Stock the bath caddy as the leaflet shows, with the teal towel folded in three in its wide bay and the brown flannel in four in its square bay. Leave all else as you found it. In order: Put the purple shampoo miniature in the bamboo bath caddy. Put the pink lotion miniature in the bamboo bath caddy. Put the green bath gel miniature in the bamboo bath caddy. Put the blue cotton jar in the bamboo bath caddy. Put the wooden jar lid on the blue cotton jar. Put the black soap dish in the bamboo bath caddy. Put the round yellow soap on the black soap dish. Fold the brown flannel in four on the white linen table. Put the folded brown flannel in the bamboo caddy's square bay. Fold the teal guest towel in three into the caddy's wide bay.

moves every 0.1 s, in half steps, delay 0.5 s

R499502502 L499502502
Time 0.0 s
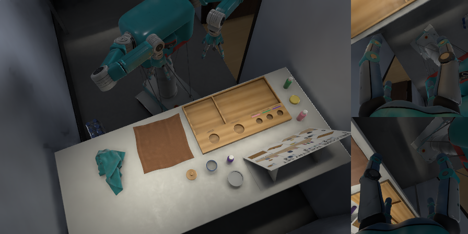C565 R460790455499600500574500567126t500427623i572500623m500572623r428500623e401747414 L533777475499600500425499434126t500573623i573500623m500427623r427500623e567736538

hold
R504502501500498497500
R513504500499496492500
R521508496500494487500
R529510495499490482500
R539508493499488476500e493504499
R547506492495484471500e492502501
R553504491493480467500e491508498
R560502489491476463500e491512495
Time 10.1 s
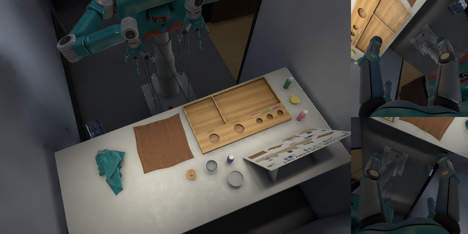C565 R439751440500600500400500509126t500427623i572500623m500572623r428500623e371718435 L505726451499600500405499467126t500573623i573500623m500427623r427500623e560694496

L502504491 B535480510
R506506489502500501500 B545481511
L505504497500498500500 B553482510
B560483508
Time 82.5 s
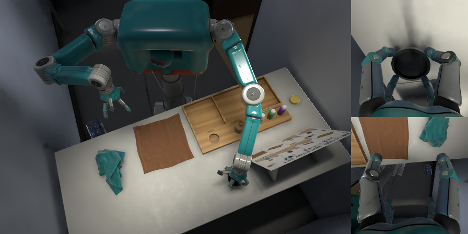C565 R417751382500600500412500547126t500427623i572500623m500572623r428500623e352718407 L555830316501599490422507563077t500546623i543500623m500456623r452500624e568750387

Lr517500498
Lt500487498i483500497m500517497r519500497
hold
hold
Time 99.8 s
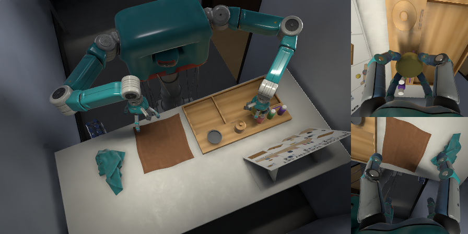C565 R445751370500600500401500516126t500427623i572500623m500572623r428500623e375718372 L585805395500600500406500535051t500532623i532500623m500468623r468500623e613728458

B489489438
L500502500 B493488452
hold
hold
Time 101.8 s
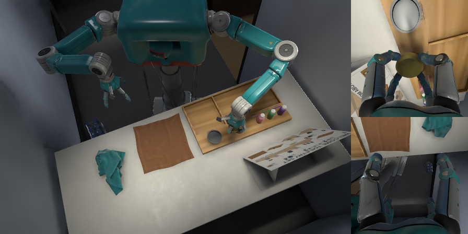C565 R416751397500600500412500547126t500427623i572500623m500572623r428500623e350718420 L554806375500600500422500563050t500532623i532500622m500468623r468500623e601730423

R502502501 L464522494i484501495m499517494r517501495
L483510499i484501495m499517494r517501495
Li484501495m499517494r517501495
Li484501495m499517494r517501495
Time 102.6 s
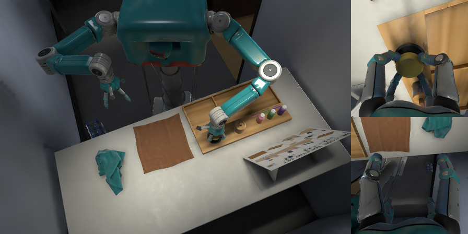C565 R416751395500600500412500547126t500427623i572500623m500572623r428500623e350718419 L532819370500600500422500562050t500532623i532500622m500468623r468500623e587741410

L500512503i484501495m499517494r517501495
R500502503 L502510504i484501495m499517494r517501495
L502510504i484501495m498517495r517501495
L502512501i484502495m498517495r517502495
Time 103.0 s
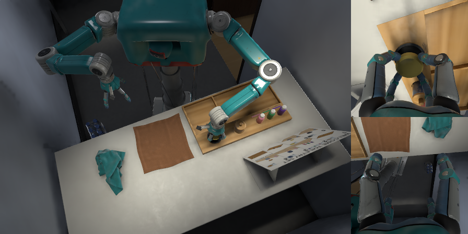C565 R416751395500600500412500547126t500427623i572500623m500572623r428500623e350718419 L532819370500600500422500562050t500532623i532500622m500468623r468500623e587742411

L500512500i484502495m498517495r517502495
L499510502i484502495m498517494r517502495
L499510502i484502495m498517494r517502495
L500510500i484502495m498517494r517502495
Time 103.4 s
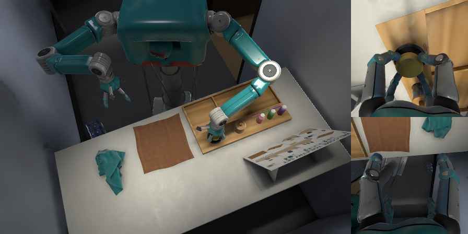C565 R416751396500600500412500547126t500427623i572500623m500572623r428500623e350718419 L532821371500600500422500562050t500532623i532500622m500468623r468500623e587743411

L500512500i484502495m498517495r517502495
L500512503i484502495m498517495r517502495
L500510503i484502495m498517495r517502495
L500510503i484502495m498517495r517502495
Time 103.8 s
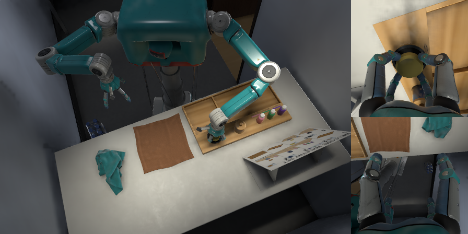C565 R416751396500600500412500547126t500427623i572500623m500572623r428500623e350718419 L532823371500600500422500562050t500532623i532500622m500468623r468500623e587744411

L502502501i484502495m498517495r517502495
L502500501i484502495m498517495r517502495
Li484502495m498517494r517502495
Li484502496m498517495r517502495
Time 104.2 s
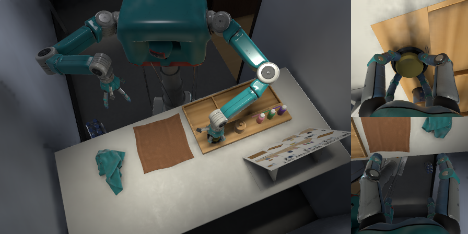C565 R416751396500600500412500547126t500427623i572500623m500572623r428500623e350718419 L532825371500600500422500562050t500532623i532500622m500468623r468500623e586745411

Li484502496m498517495r517502495
Li484502495m498517495r517502495
L500502503t500489497i485502496m498515496r515502496
Lt500495499i493501499m499507499r507501499
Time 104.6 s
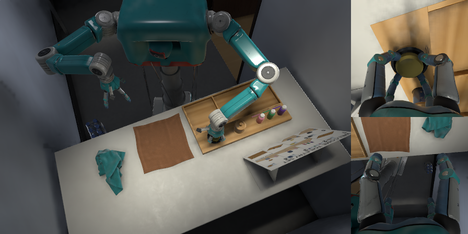C565 R416751396500600500412500547126t500427623i572500623m500572623r428500623e350718419 L532825370500600500422500562050t500532623i532500622m500468623r468500623e586745411

Lt500501500i501500500m500499500r499500500
Lt500502500i502500500m500498500r498500500
Lt500503500i503500500m500497500r497500500
Lt500504500i504500500m500496500r496500500
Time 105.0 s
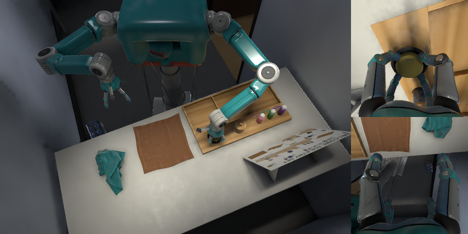C565 R416751396500600500412500547126t500427623i572500623m500572623r428500623e350718419 L532825370500600500422500562050t500532623i532500623m500468623r468500623e586745411

Lt500508500i508500500m500492500r492500500
Lt500508500i510500500m500491500r490500500
Lt500505500i510500500m500490500r489500500
Lt500501500i508500500m500493500r492500500
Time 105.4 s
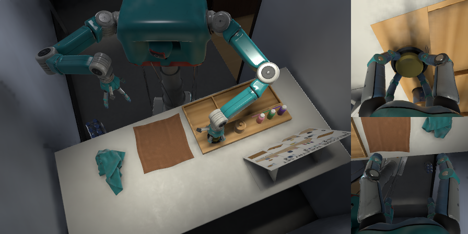C565 R416751396500600500412500547126t500427623i572500623m500572623r428500623e350718419 L532825371500600500422500562053t500533623i533500623m500467623r467500623e586745411

Lm500499500r499500500
Li500500501m500502500r502500500
Li497500500r503500500
Li497500500
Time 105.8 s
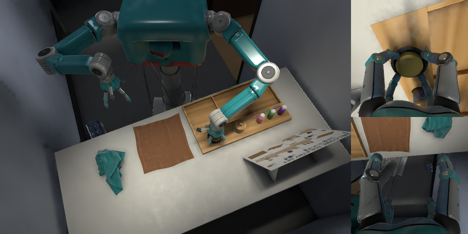C565 R416751396500600500412500547126t500427623i572500623m500572623r428500623e350718419 L532825371500600500422500562066t500540623i538500623m500461623r462500623e586745411

Li499500500
Lt500497500i496500500m500504500r504500500
L499488502i497500500
L499468502t500499500i498500500m500501500r501500500
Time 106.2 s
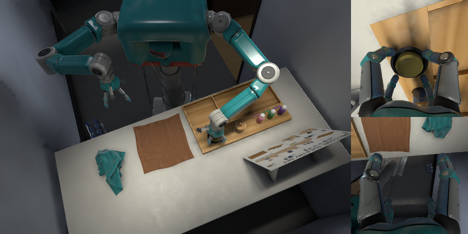C565 R416751396500600500412500547126t500427623i572500623m500572623r428500623e350718419 L532825371500600500422500562072t500541623i545500623m500456623r456500623e586745411

L491446505t500502500i501500500m500498500r498500500
L474430510t500503500i502500500r497500500
L451428520
L429438528
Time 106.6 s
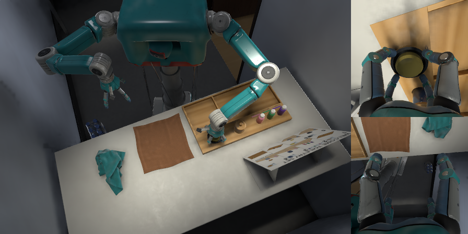C565 R416751396500600500412500547126t500427623i572500623m500572623r428500623e350718419 L532825371500600500422500562069t500541623i542500623m500458623r459500623e586745411

L415446532
L411448532
L411450532501500498500
L413452533
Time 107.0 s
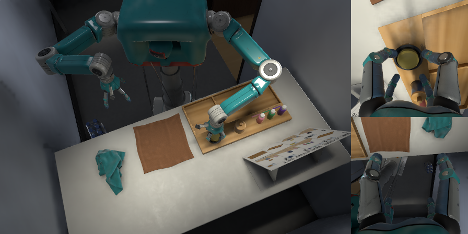C565 R416751396500600500412500547126t500427623i572500623m500572623r428500623e350718419 L529814372500600500422500562068t500541623i541500623m500459623r459500623e587740410

L429460528
L451472520
L473486512
hold
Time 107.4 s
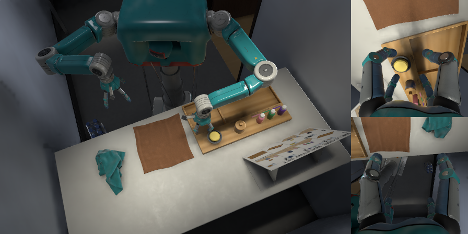C565 R416751396500600500412500547126t500427623i572500623m500572623r428500623e350718419 L512801378499600499422500562070t500542623i542500623m500458623r458500623e579736404

hold
hold
B500500502
B500500507
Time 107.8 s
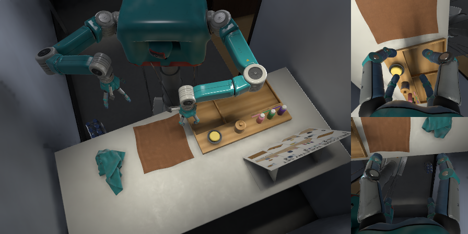C565 R416751396500600500412500547126t500427623i572500623m500572623r428500623e350718419 L496792383500600500422500562070t500542623i542500623m500458623r458500623e567733398

B500500515
L500500503 B500500523
B500501529
R502502501 B500502535
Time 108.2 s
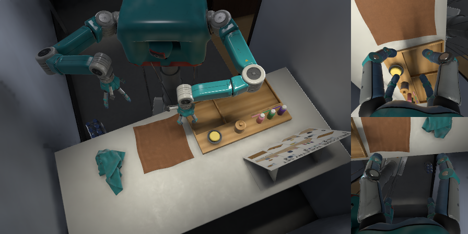C565 R416751396500600500412500547126t500427623i572500623m500572623r428500623e350718419 L495791384500600500422500562070t500542623i542500623m500458623r458500623e566733397

L502502501 B500503541
B500505546
B500506551
R502500501 B500508556
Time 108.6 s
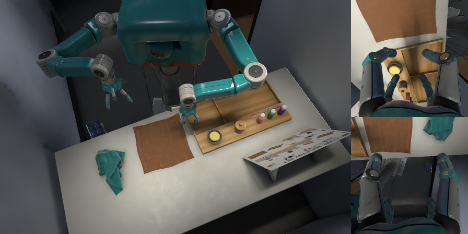C565 R419751393500600500410500543126t500427623i572500623m500572623r428500623e352718415 L498791385500600500419500559070t500542623i542500623m500458623r458500623e569732401

B500510561
L503504500 B500512564
B500514567
B499516568
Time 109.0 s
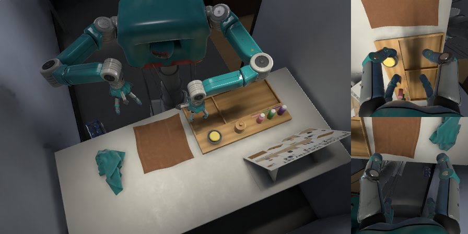C565 R429751388500600500405500532126t500427623i572500623m500572623r428500623e360718401 L509791389500600500413500549070t500542623i542500623m500458623r458500623e577732414

B498519569
R499502502 L499500502 B498522575
R502502501 B499524580
L502502501 B500527580
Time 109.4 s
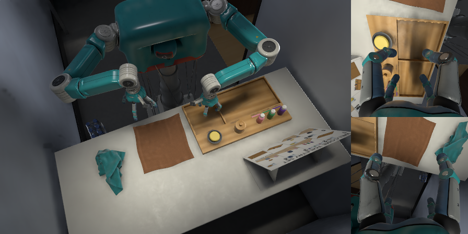C565 R447751381500600500401500513126t500427623i572500623m500572623r428500623e377718380 L525791397500600500405500532070t500542623i542500623m500458623r458500623e586733434

B501530579
L499502502 B502533579
R499502502 B503536578
B505538578
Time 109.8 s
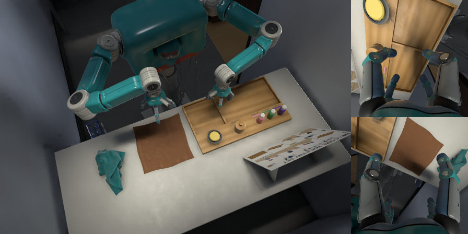C565 R467751377500600500400500491126t500427623i572500623m500572623r428500623e400718361 L541791410500600500400500510070t500542623i542500623m500458623r458500623e592732460

B506541571
B506543560
B506546553
B506549547
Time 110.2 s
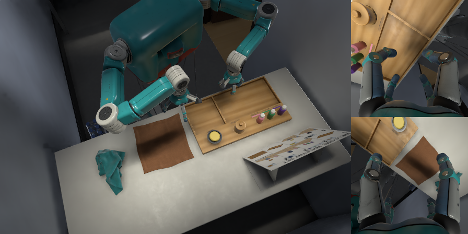C565 R495751379500600500407500464126t500427623i572500623m500572623r428500623e439718343 L556791432500600500402500481070t500542623i542500623m500458623r458500623e591733499

B505551544
B504553541
R497502500 B503556536
B503558530
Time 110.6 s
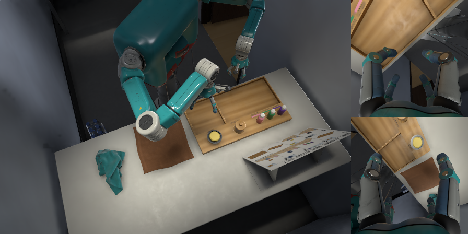C565 R519751386500600500418500442126t500427623i572500623m500572623r428500623e468718338 L565791452500600500409500458070t500542623i542500623m500458623r458500623e584733521

B503560525
B502562520
B501563514
R496500499 L498500499 B501565509
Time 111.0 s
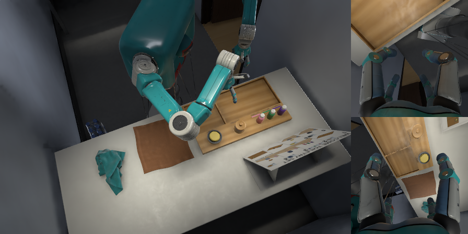C565 R538751396500600500432500427126t500427623i572500623m500572623r428500623e498718338 L570791469500600500419500441070t500542623i542500623m500458623r458500623e575733541

B500566503
B500567494
B499567496
B495567496
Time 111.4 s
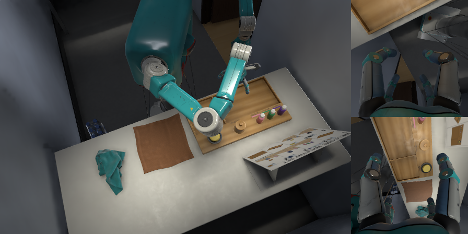C565 R551751405500600500443500418126t500427623i572500623m500572623r428500623e521718343 L572791482500600500429500429070t500542623i542500623m500458623r458500623e565733555

B484567496
B467564520
B455562527
B448561527
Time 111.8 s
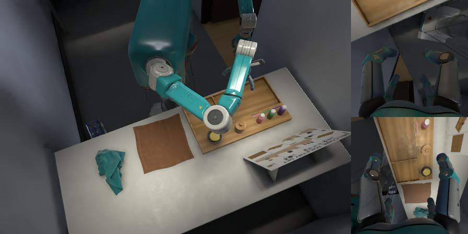C565 R554751407500600500446500416126t500427623i572500623m500572623r428500623e525718343 L572791485500600500432500427070t500542623i542500623m500458623r458500623e563732557

B446559527
B450559527
B459558527
L502504501 B472558527
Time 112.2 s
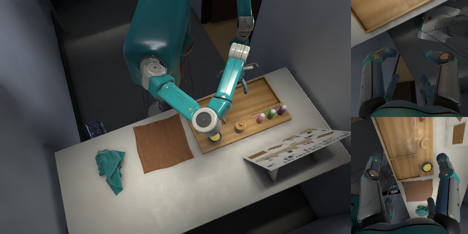C565 R544752404499600500442500419126t500427623i572500623m500572623r428500623e511718343 L566791481499600500428500431070t500542623i542500623m500458623r458500623e561732554

B486558527
B494558522
L506504502500500500500 B497558506
B498559480
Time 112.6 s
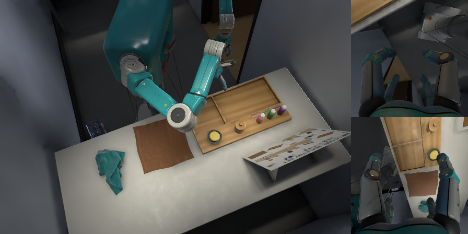C565 R520751409500600500442500418126t500427623i572500623m500572623r428500623e487718347 L542791486500600500428500431070t500542623i542500623m500458623r458500623e536732558

R491500495 L491498495 B498559466
R491500495 L492498494 B496557467
B495554471
B496552468
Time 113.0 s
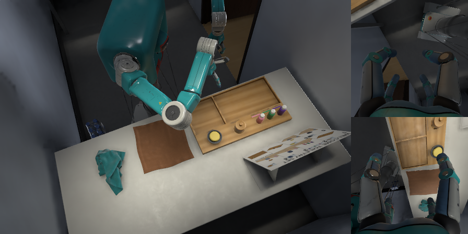C565 R519751413500600500445500416126t500427623i572500623m500572623r428500623e490718350 L538791491500600500431500428070t500542623i542500623m500458623r458500623e531732562

B497551462
B497549452
R497502498 L498502499 B497547445
B496544445
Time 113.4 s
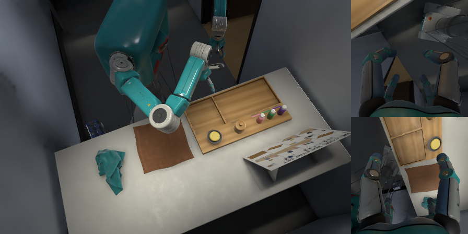C565 R510751405500600500436500423126t500427623i572500623m500572623r428500623e474718346 L538791480500600500423500436070t500542623i542500623m500458623r458500623e539732552

B497541447
B498538445
B499536434
L498502496500502500500 B499534428
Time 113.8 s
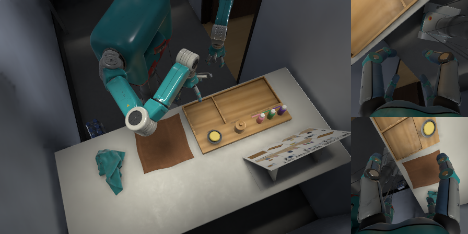C565 R496751396500600500424500435126t500427623i572500623m500572623r428500623e450718343 L536791465500600500413500450070t500542623i542500623m500458623r458500623e549732536

B499531431
B500528434
B501525433
B502524427
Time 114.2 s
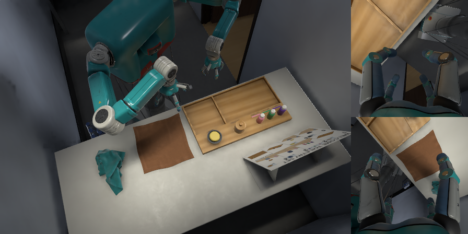C565 R476751388500600500412500452126t500427623i572500623m500572623r428500623e420718346 L530791448500600500405500469070t500542623i542500623m500458623r458500623e557732514

R496502499 B502521429
B503519435
B503516442
B504515442
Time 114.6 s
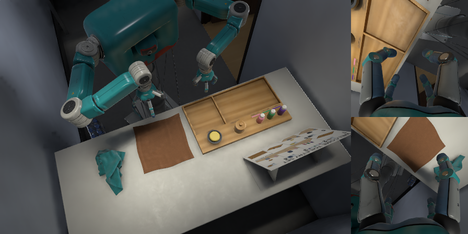C565 R450751384500600500403500476126t500427623i572500623m500572623r428500623e382718359 L518791427500600500400500495070t500542623i542500623m500458623r458500623e561732481

B504513446
B503511452
L499502502 B503510461
R502502501 B503508471
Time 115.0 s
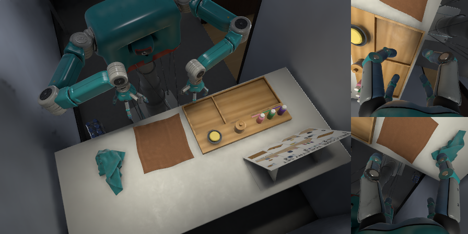C565 R432751384500600500400500494126t500427623i572500623m500572623r428500623e364718370 L506791415500600500401500514070t500542623i542500623m500458623r458500623e559732463

B502507477
B501506486
L501500506
hold
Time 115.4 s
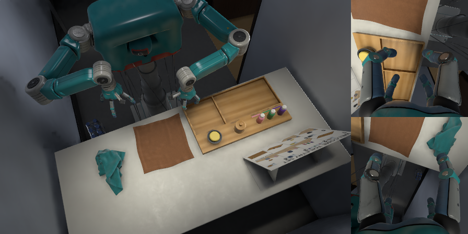C565 R416751387500600500401500511126t500427623i572500623m500572623r428500623e346718385 L494791404500600500405500530070t500542623i542500623m500458623r458500623e555733442

hold
hold
R500502500
hold
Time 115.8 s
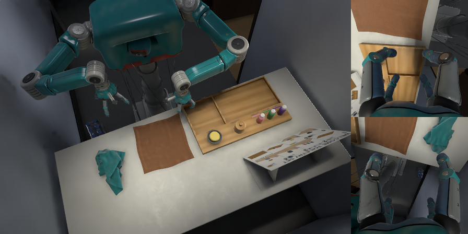C565 R412751387500600500401500516126t500427623i572500623m500572623r428500623e342718389 L491791401500600500406500535070t500542623i542500623m500458623r458500623e553732437

hold
R505516494500502500500t500507500i493500500m500494500r506500500e503496500 L498504493t500494500i493500500m500506500r507500500 B500500500
R513534480500506500500t500512500i488500500m500488500r512500500e507496498 L498508480500502500500t500488500i488500500m500512500r512500500
R523554465500510500500t500511500i489500500m500489500r511500500e516512492 L499514466500504500500t500488500i488500500m500512500r512500500
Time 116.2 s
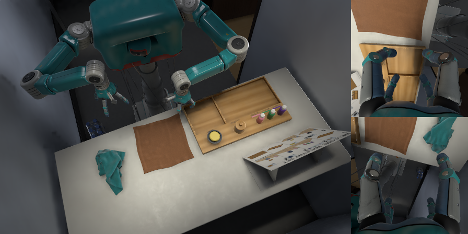C565 R412751387500600500401500516126t500427623i572500623m500572623r428500623e342718389 L491791401500600500406500535070t500542623i542500623m500458623r458500623e554732437

R532572454500514500500t500509499i490500499m500490499r510500499e524528489 L496518456500506500500t500497499i496500499m500504499r504500499
R534582448500516500500t500506500i489500500m500489500r511500500e531540486 L493520451500508500500t500494499i490500498m500510498r510500498
R534582445498514499500t500505500i489500500m500489500r511500500 L494520449500508500500t500499500i499500500m500501500r501500500
R535582446498514499500t500505500i488500500m500488500r512500500 L495518448497506500500t500495499i493500499m500506499r506500499
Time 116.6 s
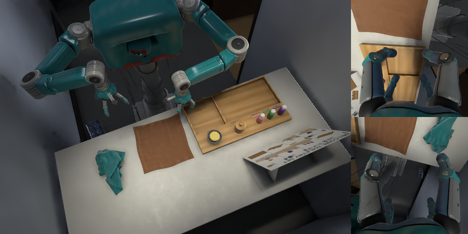C565 R412752387500600500401500517126t500429623i571500624m500571623r429500623e342718389 L491791400500600500406500535068t500541623i541500623m500459623r459500623e553733436

R537586447497516500500t500506500i489500500m500489500r511500500 L494520449497506500500t500500501i501500501m500499501r499500501
R537586447497516500500t500508500i489500500m500488500r512500500 L495518448498506499500t500498499i496500499m500504499r504500499
R535584446498516499500t500509500i488500500m500488500r512500500 L495520448500506500500t500501501i503500501m500498501r498500501
R534582448498516499500t500509500i488500500m500488500r512500500 L494520449499506502500
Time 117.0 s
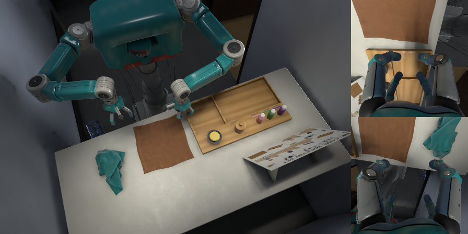C565 R420769375500600501404500528097t500443623i554500623m500554623r446500623e349726386 L490795390500600501408500540044t500529622i528500622m500472622r472500622e547735432

R533576452498514499500t500509500i493500500m500493500r507500500 L493516454497506500500i503500501
R526560464500510500500t500512500i494500500m500494500r506500500 L496512463498506499500
R517540475500506500500t500512500i496500500m500496500r504500500 L497510478
R507518488497504500500t500504499i492500498m500492498r508500498 L497506490
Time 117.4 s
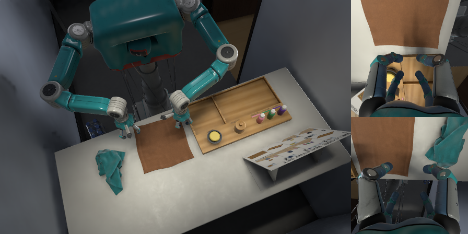C565 R428788363500600500408500539076t500452623i541500623m500541623r459500623e360736384 L489800378500600500410500544040t500527622i526500622m500474622r474500622e538737428

Rt500512496i479500492m500479492r521500492
R500500503498500499500t500504499i495500499m500495499r505500499
Rt500511497i490500496m500490496r510500496
R500504503t500499502i507500504m500507504r493500504 L500504503t500496500i496500500m500503500r504500500
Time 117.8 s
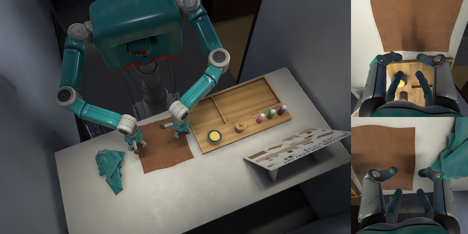C565 R434801354500600501412499547056t500462623i532500623m500532623r468500623e368742384 L488803369500600500412500548043t500528623i528500623m500472623r472500623e532739425

R501520506t500496502i505500503m500505503r495500503 L499520504t500496499i494500499m500505499r506500499
R500540510t500499501i500500501m500500501r500500501 L497540508t500497500i497500500m500502500r503500500
R500566516t500501501i503500501m500503501r497500501 L494566513t500495499i493500498m500506498r506500498
R501584518i503500501m500503501r497500501 L494584518t500490496i486500494m500514494r514500494
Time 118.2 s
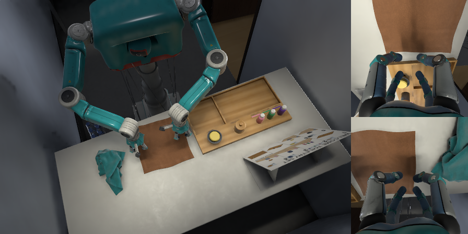C565 R435804352500600500412500548031t500474621i519500620m500519620r481500620e370743384 L488804368500600500412500548043t500528623i528500623m500472623r472500623e531739425

R501592521 L494592518t500501501i501500501m500500501r499500501
R501588518 L492588517
R500574513 L496574512t500506502
R499558507 L498558506
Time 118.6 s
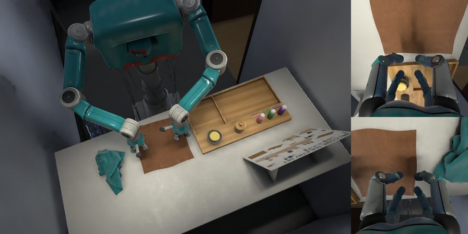C565 R435810354500600500412500548033t500474622i521500622m500521622r479500622e371747385 L487810369500600500412500548036t500525623i524500623m500475622r476500623e530743425

R499542504 L499540502
R499528502 L500528503i501500500m500499500
L499514502
hold
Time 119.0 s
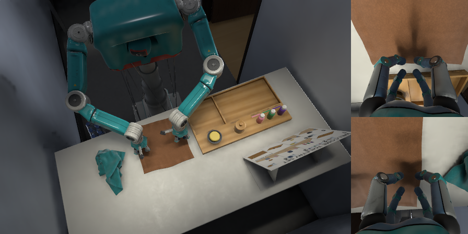C565 R436827357500600500413500548035t500475623i524500623m500524623r476500623e372755388 L486827372500600501412500548030t500522623i521500622m500479622r479500622e527751427

R499502502
hold
hold
hold
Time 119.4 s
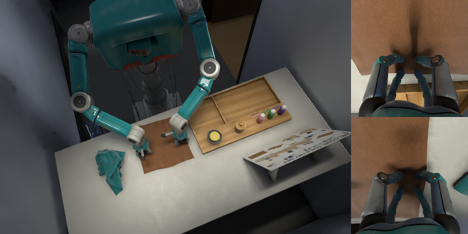C565 R436837358500600500413500548036t500475623i524500623m500524623r476500623e375760390 L486836373500600501412500548036t500525623i524500623m500476623r476500623e524757428

R500504500r499500500 L500502503
R500506500m500501500 L500506503
R500508503i501500500 L500510500
L500512500
